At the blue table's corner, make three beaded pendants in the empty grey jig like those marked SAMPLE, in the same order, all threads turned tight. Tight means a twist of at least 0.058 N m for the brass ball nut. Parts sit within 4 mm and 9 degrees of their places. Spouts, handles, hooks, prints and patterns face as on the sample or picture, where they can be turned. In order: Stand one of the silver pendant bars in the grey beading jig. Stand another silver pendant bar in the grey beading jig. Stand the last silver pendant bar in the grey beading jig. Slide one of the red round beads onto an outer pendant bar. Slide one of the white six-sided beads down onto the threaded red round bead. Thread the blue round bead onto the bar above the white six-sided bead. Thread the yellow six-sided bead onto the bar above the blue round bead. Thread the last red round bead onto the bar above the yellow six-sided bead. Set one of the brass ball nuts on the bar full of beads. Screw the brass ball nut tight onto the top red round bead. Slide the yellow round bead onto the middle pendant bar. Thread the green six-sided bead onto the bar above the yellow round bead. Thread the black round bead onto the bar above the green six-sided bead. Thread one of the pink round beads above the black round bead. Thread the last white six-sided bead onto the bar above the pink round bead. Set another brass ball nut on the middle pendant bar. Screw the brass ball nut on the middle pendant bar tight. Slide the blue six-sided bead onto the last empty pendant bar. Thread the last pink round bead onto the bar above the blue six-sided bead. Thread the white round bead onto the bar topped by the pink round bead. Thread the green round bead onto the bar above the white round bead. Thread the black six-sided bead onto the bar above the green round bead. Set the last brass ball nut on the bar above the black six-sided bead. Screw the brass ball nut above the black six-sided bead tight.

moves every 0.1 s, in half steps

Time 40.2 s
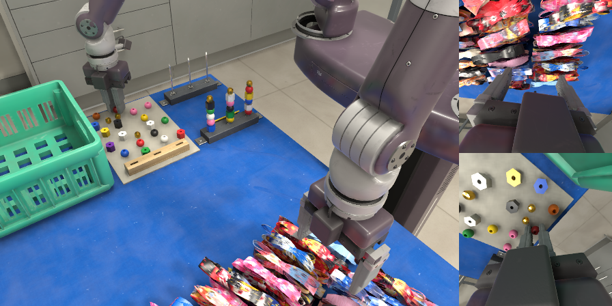C543 R426638440500600500402500519016e476532440 L536618319500600500444500583094e562497335

R510482503500504500500
R521462509500510500500
R539442519500518500500
R560430530500524500500
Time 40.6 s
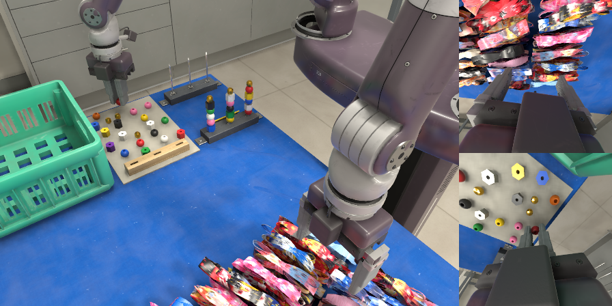C543 R430631442499600500404499527016e480524441 L536618319500600500444500583094e562497335

R573428539500526500500
R579434540500526498500
R583438542500528498500
R583440544502528498500
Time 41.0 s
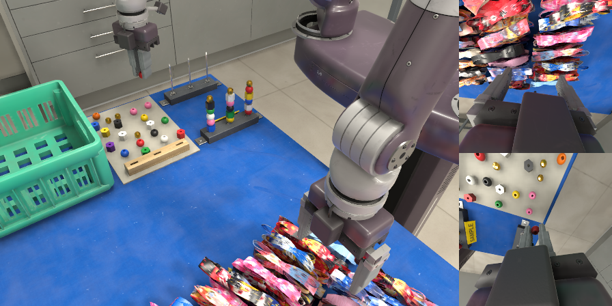C543 R447617451498600499411498546016e493506446 L536618320500600500444500583094e562497335

R585444544502526496500
R589450546500526496500
R592456548500526498500
R592460548500528498500
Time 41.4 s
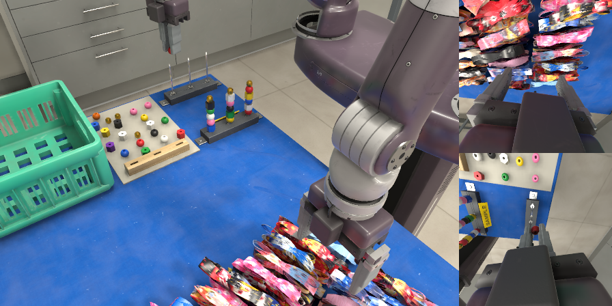C543 R465606461498600500422499563016e508494450 L536618319500600500444500583094e562497335

R592474548502528498500
R589494546502526498500
R564516531500526498500
R537530517500526498500
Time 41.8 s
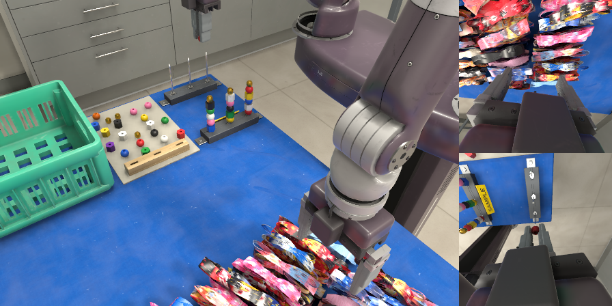C543 R483604470498600500437499577016e519490454 L536618319500600500444500583094e562497335

R517528509502518498500
R504516504502508500500
R502506500500504500500
hold
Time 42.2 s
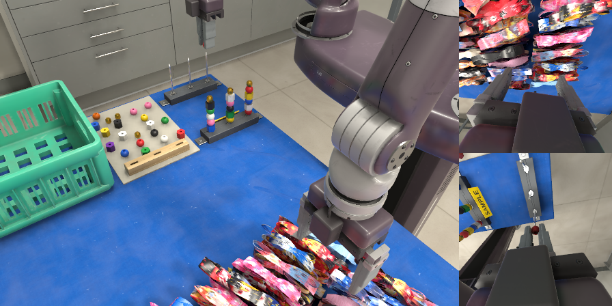C543 R484609471499600500444500583016e517492456 L536618319500600500444500583094e562497335

hold
hold
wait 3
R502508498
R502518498
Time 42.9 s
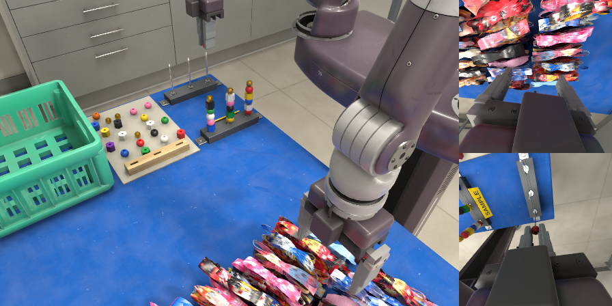C543 R484610471499600500444500583016e516492456 L536618319500600500444500583094e562497335

R500520500
R500518500
R502524500
R502536500
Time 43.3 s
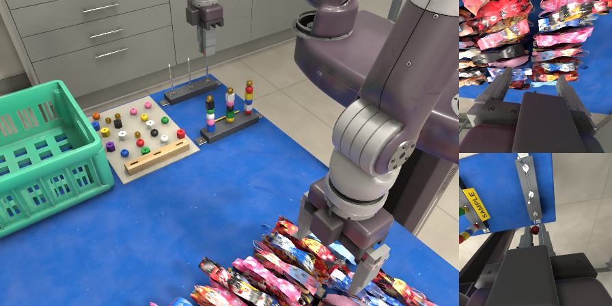C543 R484615471500600500444500583016e512496457 L536618319500600500444500583094e562497335

R502556500
R502570500
R502562500
R502546500
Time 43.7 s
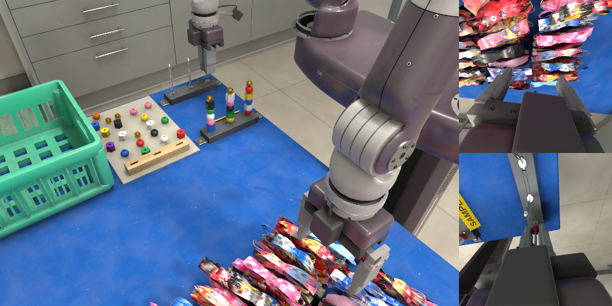C543 R484629471500600500444500583016e504505462 L536618320500600500444500583094e562497335

R504528500
R504514498
hold
R502498500500500500510
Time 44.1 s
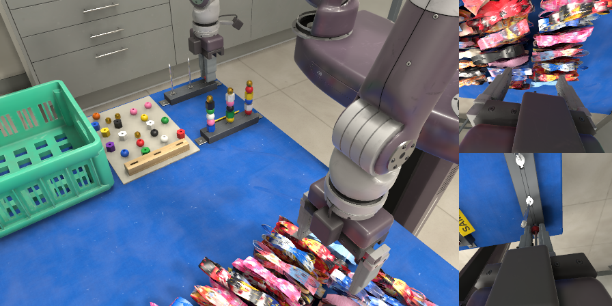C543 R484633471499600500444500583016e501509463 L536618319500600500444500583094e562497335

hold
hold
hold
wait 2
R502486500500496502500
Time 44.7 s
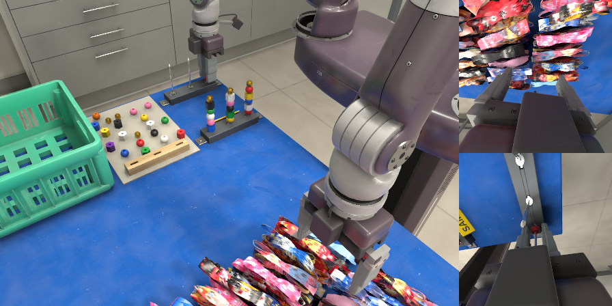C543 R484633471500600500444500583026e501509463 L536618319500600500444500583094e562497335

R502470500500488502500
R504446500500478500500
R502428496500470500500
R495420486500466500500
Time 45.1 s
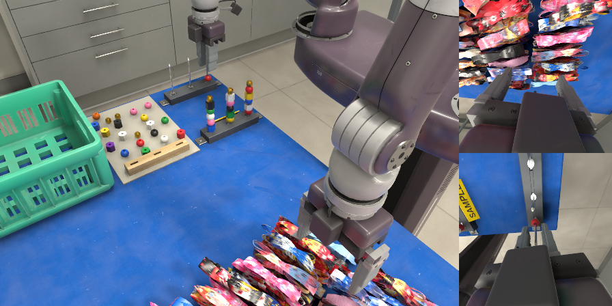C543 R484623471499600500432499573026e508500460 L536618320500600500444500583094e562497335

R484422475500466500500
R471444456500466498500
R460466439500464498500
R453490429500464500500
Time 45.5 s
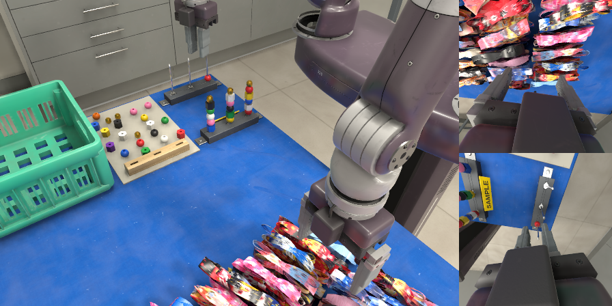C543 R478610462499600501415499553026e512493451 L536618319500600500444500583094e562497335

R449506427498464500500
R451518427498464500500
R453524429498466500500
R455530431498466500500
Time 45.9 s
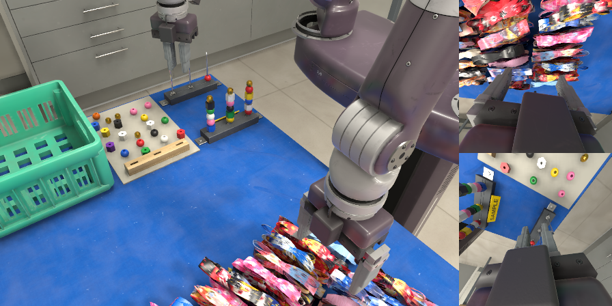C543 R467614446500600501404500528026e504498443 L536618319500600500444500583094e562497335

R455534433498464502500
R455540433498464502500
R457542435498466502500
R462544441498466502500
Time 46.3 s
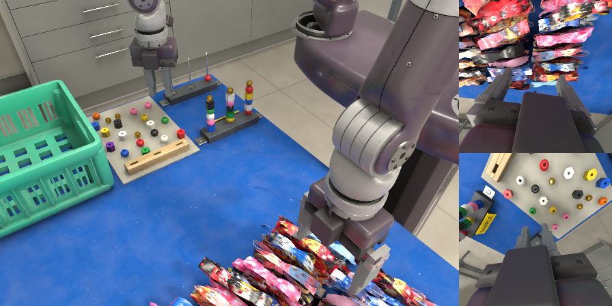C543 R457622431500600500400500502026e494506434 L536618319500600500444500583094e562497335

R466542450498466502500
R477536464498468502500
R488526479498472502500
R495518490500482502500
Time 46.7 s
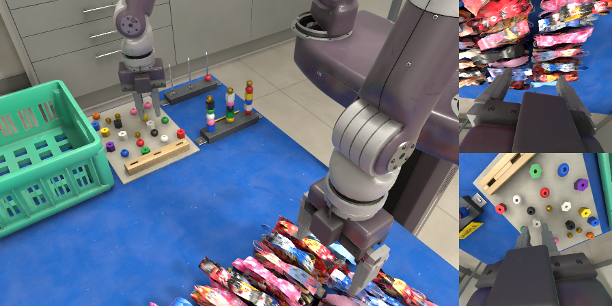C543 R451630423500600500402500478026e489514429 L536618319500600500444500583094e562497335

R500510498500490500500
R502504500
hold
hold
hold
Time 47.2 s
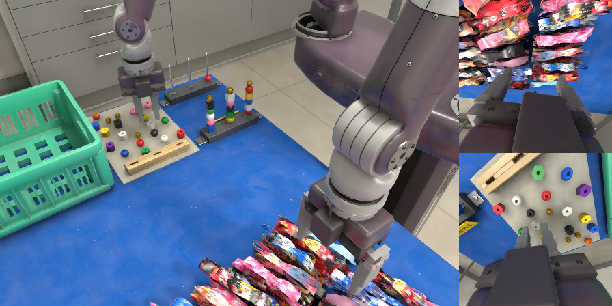C543 R451632423500600500404500474026e488516429 L536618319500600500444500583094e562497335

hold
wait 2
R502510502
R502520502
R502524500
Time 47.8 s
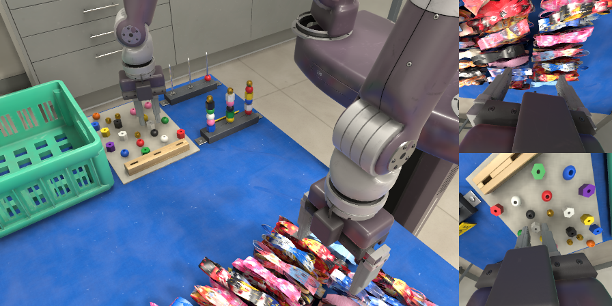C543 R451635423500600500403500474026e487518429 L536618319500600500444500583094e562497335

R502524500500500502500
R500516500
R502508500
R502502500
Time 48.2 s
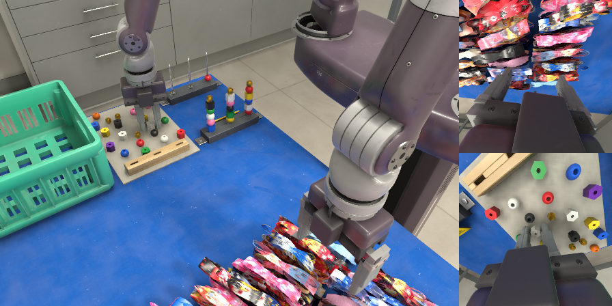C543 R451639423499600500403499474026e485521429 L536618319500600500444500583094e562497335

R502500500
hold
R502498500498500500474
hold
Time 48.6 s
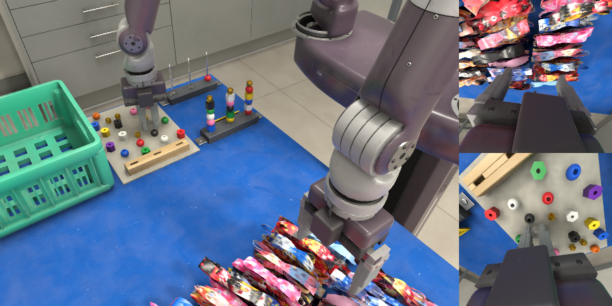C543 R451639423499600499403499474017e485521429 L536618319500600500444500583094e562497335

hold
hold
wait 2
R507482508500504500500
R513462517502510498500
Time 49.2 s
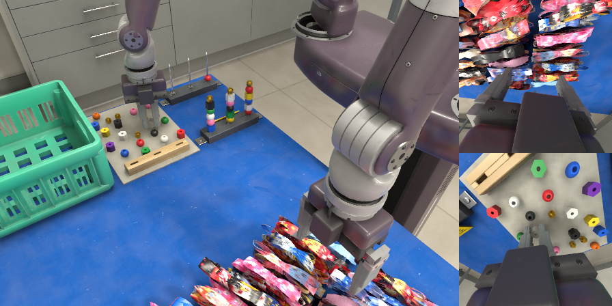C543 R451636424499600499403499476017e486520429 L536618319500600500444500583094e562497335

R527444536502518496500
R540434555500524494500
R551434567499526492500
R555438572499526492500
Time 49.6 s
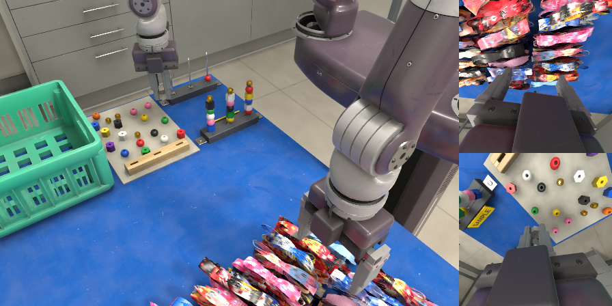C543 R460623436503600498400503494017e493508437 L536618319500600500444500583094e562497335

R556442576501526492500
R556446578501526492500
R558450580501526492500
R560456580501526492500
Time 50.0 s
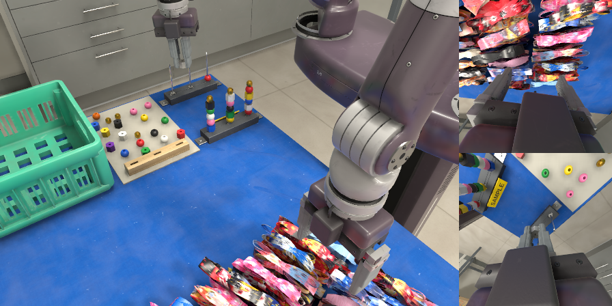C543 R472611454507600497401507514017e504497447 L536618319500600500444500583094e562497335

R560464582501526492500
R558472580501526492500
R547492565501528492500
R533510542501526492500
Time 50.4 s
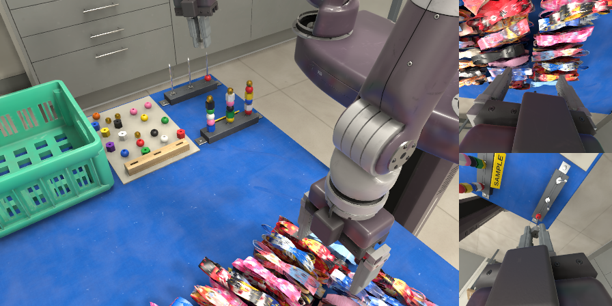C543 R483608469511599495407512534017e512494455 L536618320500600500444500583094e562497335

R516516521502518494500
R506514506
R504508500500502500500
hold
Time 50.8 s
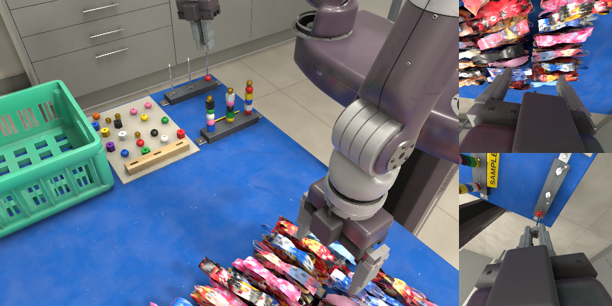C543 R484611471513599494409514539017e510496458 L536618319500600500444500583094e562497335

hold
hold
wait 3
R502500500
R502504498
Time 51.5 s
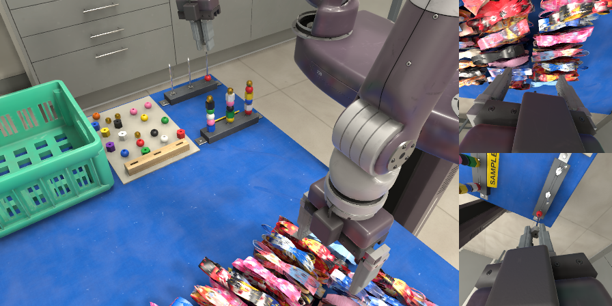C543 R484611471513599494409514539017e510496458 L536618319500600500444500583094e562497335

R500508498
R500510500
R500508500
R500506502
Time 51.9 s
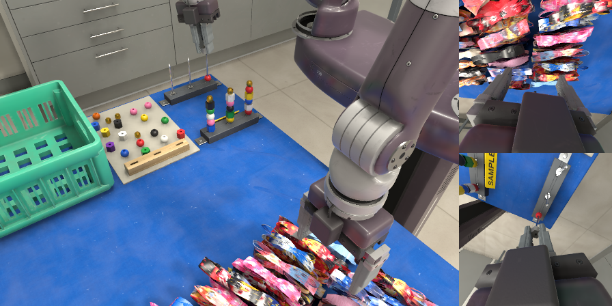C543 R483613470513599494409514539017e509497458 L536618319500600500444500583094e562497335

R500504502
R500504500
R502504500502500502500
R504504500502500504500
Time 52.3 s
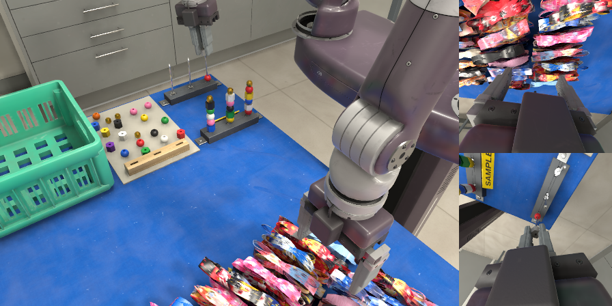C543 R483614471512599495409513539017e508498459 L536618320500600500444500583094e562497335

R504504498502500504500
R502500500
hold
hold
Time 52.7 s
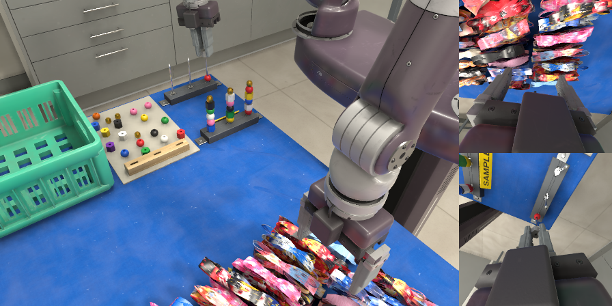C543 R483615471511599496409512539017e508498459 L536618319500600500444500583094e562497335

hold
R504504498503500508500
R506510498505500514500
R506516500505500514500
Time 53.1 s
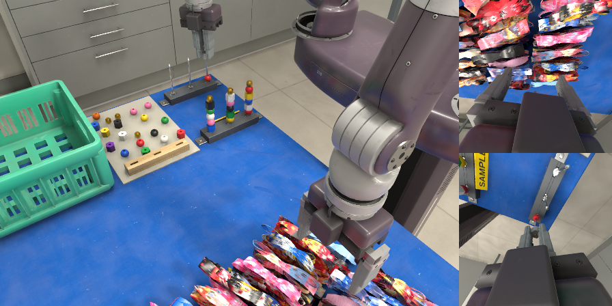C543 R483617471505600498408505539017e509498458 L536618319500600500444500583094e562497335

R506522500505500514500
R506534498
R502544500
R500542500500500502500
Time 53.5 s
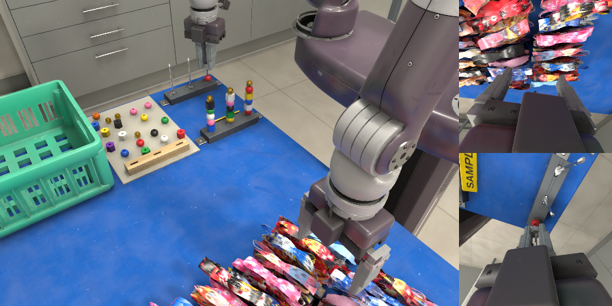C543 R484626471500600500408500539017e506502460 L536618319500600500444500583094e562497335

R502532500
R504520500
R502510500
hold
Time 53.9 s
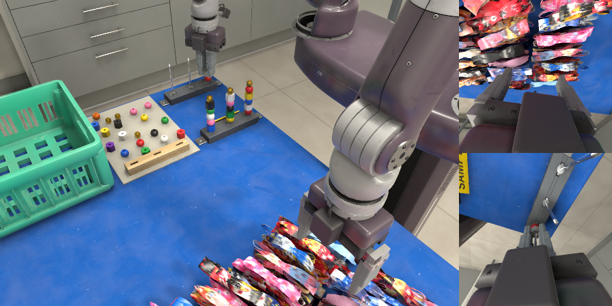C543 R484630471499600500408499540017e503506462 L536618319500600500444500583094e562497335

R502498498500500500510
R504498498500500500509
R504498500
hold
hold
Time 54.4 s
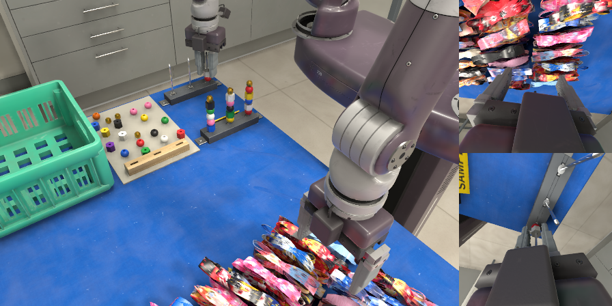C543 R484630470499600500408499540026e503506461 L536618319500600500444500583094e562497335

hold
R502480500500504500500
R502462498500506500500
R501452490500510500500
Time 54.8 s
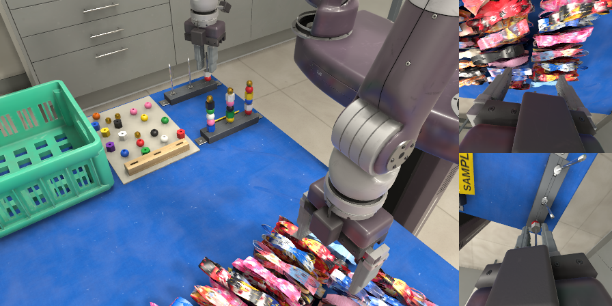C543 R484625470499600500410499543026e506503460 L536618320500600500444500583094e562497335

R502450476500514500500
R496460444500516500500
R488478415500516500500
R481492401500514500500
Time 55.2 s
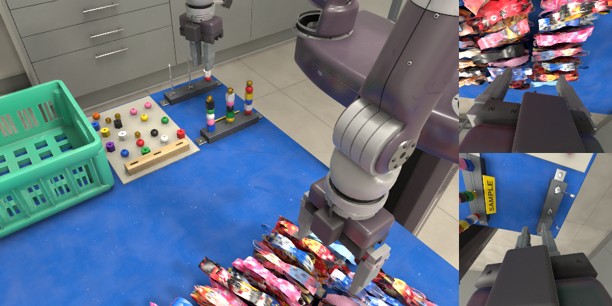C543 R482618456499600501415499553026e509497451 L536618319500600500444500583094e562497335

R475500400498514500500
R467504400498516500500
R461508403498516500500
R455512405498516500500
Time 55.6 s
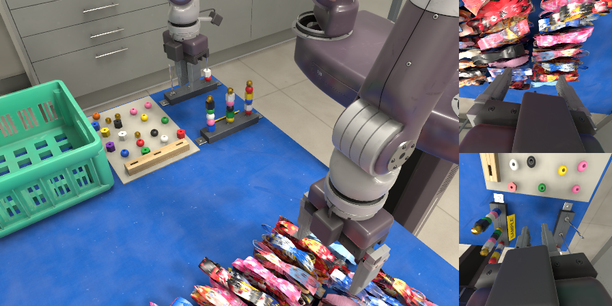C543 R474619434500600501422499563026e505498437 L536618319500600500444500583094e562497335

R449514409496516500500
R446516412496514502500
R440516416498514502500
R436518420498516500500
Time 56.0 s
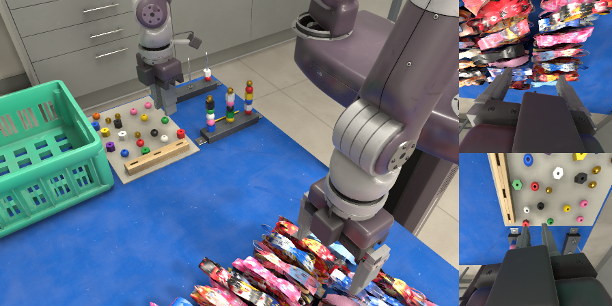C543 R461623415500600501430499571026e498505426 L536618319500600500444500583094e562497335

R430522425498516500500
R427524431498514502500
R427526439498514502500
R443526456498516502500
